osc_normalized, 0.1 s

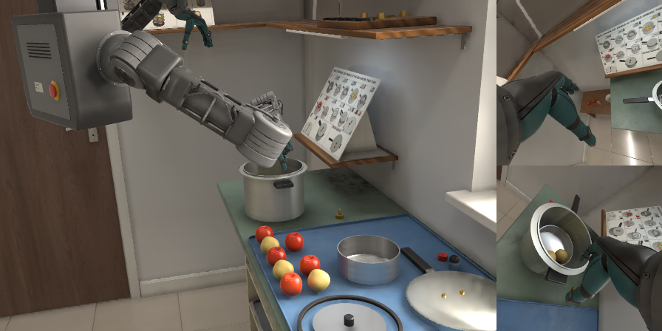R 537 -200 212, 14 -28 -95, 74 67 -9, 52, tips 15 1 124, 15 92 125, 6 44 74, -10 40 66. L 579 264 563, 0 0 -100, -100 0 0, 96, tips 15 12 123, 21 -106 124, 4 -106 125, -13 -107 122. Base. Camera -530 -1239 687, 63 71 -31, 74 -67 -6

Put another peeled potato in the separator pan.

[-0.120, -0.068, -0.032, -0.002, 0.002, -0.066, -0.07, 0.000, 0.000, 0.000, 0.000, 0.000, 0.000, 0.000, 0.000, 0.000, 0.000, 0.000, 0.000, 0.000, 0.000, 0.000, 0.000, 0.000, 0.000, -1.00, 0.000, 0.000, 0.000, 0.000, 0.000, 0.000, 0.000, 0.000, 0.000, 0.000, 0.000, 0.000, 0.000, 0.000, 0.000]
